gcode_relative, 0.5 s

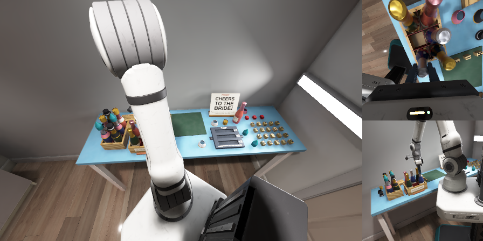R 345 -198 175, 0 0 -100, 40 -92 0, 26. Base. Head -57 49. Camera -33 84 765, 36 -55 -75, -84 -55 0

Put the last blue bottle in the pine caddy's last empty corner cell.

G91 G1 X0.1 Y0.0 Z-1.9 A0.0 B0.0 C0.0 S39.9
